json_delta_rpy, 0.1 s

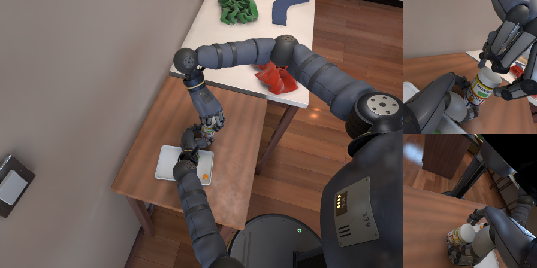R 466 -300 914, 0 0 -100, -81 58 0, 54, tips 15 12 124, 24 81 125, 6 81 125, -10 40 66, -22 39 60. L 471 -297 825, -55 -66 -51, -77 64 0, 40, tips 15 -18 124, 24 -73 125, 7 -73 125, -10 -43 56, -22 -42 51. Base. Camera 431 221 1628, 6 -54 -84, -98 -20 6

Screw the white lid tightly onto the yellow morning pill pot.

{"right": {"grip": 0.54, "thumb": {"thumb_x": 0.0, "thumb_y": 1.5, "thumb_z": 0.0}, "middle": {"middle_x": 0.0, "middle_y": -1.0, "middle_z": 0.0}}, "left": {"grip": 0.26}}
